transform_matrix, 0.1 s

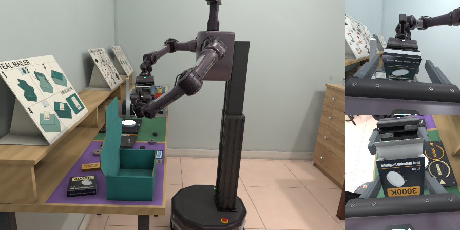R 452 -3 174, 0 74 -67, 100 -1 0, 88. L 451 65 201, 0 -96 29, -100 0 1, 102. Base. Camera 311 1614 504, -2 -96 -28, -100 1 3
right matrix: 0.004 1.000 0.003 0.452 0.669 -0.005 0.743 -0.003 0.743 -0.001 -0.669 0.174; gripper: 0.088
left matrix: 0.014 -1.000 0.003 0.451 0.295 0.002 -0.956 0.065 0.955 0.014 0.295 0.201; gripper: 0.102
base: 0.000 0.000 0.000

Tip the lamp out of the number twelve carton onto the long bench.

right matrix: 0.006 1.000 0.003 0.452 0.669 -0.006 0.743 -0.003 0.743 -0.002 -0.669 0.174; gripper: 0.084
left matrix: 0.010 -1.000 0.002 0.451 0.292 0.001 -0.956 0.065 0.956 0.010 0.292 0.201
